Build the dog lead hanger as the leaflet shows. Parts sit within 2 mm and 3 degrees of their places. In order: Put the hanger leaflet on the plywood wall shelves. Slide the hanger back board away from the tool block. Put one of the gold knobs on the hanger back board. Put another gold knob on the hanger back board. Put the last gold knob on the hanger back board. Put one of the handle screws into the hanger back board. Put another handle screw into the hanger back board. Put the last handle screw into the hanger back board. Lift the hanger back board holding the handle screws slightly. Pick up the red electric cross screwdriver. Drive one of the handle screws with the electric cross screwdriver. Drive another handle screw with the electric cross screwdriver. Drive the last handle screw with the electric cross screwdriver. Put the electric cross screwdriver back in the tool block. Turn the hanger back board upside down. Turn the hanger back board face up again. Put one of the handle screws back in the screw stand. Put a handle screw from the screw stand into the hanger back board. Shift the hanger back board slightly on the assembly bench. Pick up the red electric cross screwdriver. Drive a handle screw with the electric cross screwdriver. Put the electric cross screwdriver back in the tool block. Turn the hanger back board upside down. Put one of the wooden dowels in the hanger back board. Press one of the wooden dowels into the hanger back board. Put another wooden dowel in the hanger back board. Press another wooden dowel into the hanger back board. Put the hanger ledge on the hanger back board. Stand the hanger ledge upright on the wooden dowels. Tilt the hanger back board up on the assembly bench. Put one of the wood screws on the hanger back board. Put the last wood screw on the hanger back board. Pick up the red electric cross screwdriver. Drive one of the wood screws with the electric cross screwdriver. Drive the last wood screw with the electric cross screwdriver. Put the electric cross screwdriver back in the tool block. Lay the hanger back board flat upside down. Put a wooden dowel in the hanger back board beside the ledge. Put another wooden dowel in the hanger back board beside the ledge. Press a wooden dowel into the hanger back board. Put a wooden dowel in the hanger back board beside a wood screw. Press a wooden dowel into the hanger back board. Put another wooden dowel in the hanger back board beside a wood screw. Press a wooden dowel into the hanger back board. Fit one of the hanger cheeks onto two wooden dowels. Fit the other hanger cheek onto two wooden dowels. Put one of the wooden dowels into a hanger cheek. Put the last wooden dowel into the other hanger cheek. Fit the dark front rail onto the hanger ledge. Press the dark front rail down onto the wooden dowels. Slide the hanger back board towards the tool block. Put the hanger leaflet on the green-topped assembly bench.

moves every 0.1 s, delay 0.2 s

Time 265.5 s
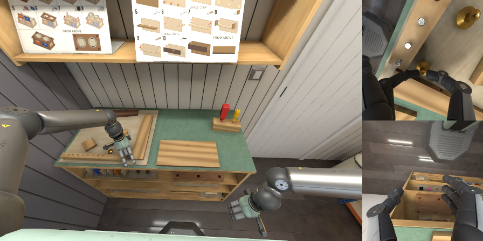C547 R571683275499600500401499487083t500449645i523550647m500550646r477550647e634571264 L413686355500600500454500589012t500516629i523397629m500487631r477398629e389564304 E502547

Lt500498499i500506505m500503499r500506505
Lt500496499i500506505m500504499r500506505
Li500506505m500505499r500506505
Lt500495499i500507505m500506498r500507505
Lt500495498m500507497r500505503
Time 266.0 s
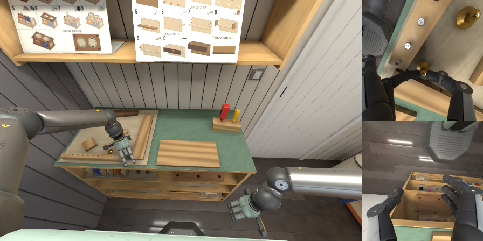C547 R571683275499600500401499487083t500449645i523550647m500550646r477550647e634571264 L413686355500600500454500589009t500516628i523405636m500489629r477404635e389564304 E502547

Lr500503502
Li500504502r500504503
Li500504503r500506503
L500496499i500505503r500503502
L500487499
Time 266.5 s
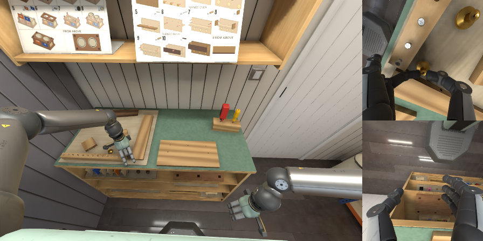C547 R571683275499600500401499487083t500449645i523550647m500550646r477550647e634571265 L413686355500600500454500589009t500515628i523412640m500489630r477411640e389564304 E502547

L500479499t500495498i500499499m500507497r500502501
L500475499i500500499r500501500
L500477499i500501500
L500482499t500494497i500503502m500508496r500502501
L500489499i500505502r500504502
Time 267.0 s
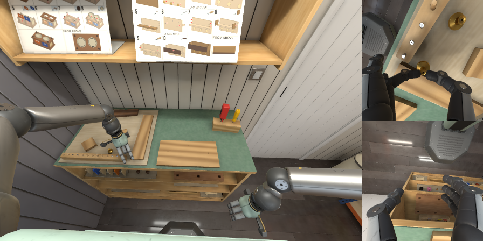C547 R571683275499600500401499487083t500449645i523550647m500550646r477550647e634570264 L413678354500600500454500589008t500515629i523415642m500489630r477416643e386560302 E502547

L500494499
Li500502501
Li500502501r500502501
hold
B503498495
B510493482
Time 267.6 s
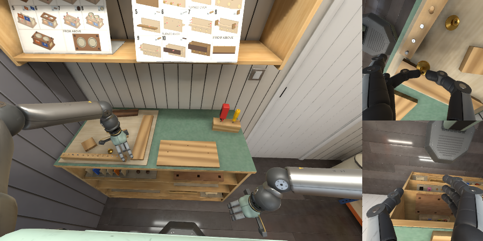C547 R571683275499600500401499487083t500449645i523550647m500550646r477550647e634570264 L413673355500600500454500589008t500514629i523421645m500489631r477419644e385557301 E502547

L501499500 B519485464
B526478448
B531474440
R505501501500500500500 B531475441
B527478448
